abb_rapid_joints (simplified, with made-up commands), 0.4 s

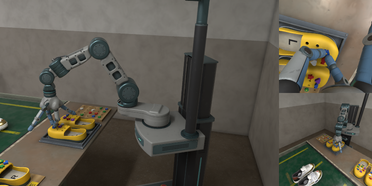R joints 31 -28 24 101 0 55 55, 596 -110 78, 0 0 -100, 53 -85 0, 4, tips 0 -12 158, 124 0 138, 0 11 158, -124 0 138. Torso joints 537. Base. Camera 451 1114 722, -24 -90 -37, -97 25 2
MoveAbsJ [31.4,-27.8,23.9,100.7,-0.4,55.5,54.9], v10, fine, tool0;
g_MoveTo 3.7;
Set_thumb [0.0,-11.9,157.7];
Set_index [123.8,0.0,138.4];
Set_middle [0.0,10.8,158.0];
Set_ring [-123.8,0.0,138.3];
Set_torso [536.6];
Set_base [0.0,0.0,0.0];

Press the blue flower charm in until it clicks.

MoveAbsJ [31.3,-27.7,24.4,100.6,-0.4,55.0,54.9], v10, fine, tool0;
g_MoveTo 0.0;
Set_thumb [0.0,-4.3,155.9];
Set_index [123.3,0.0,138.6];
Set_middle [0.0,0.1,154.3];
Set_ring [-122.8,0.0,139.3];
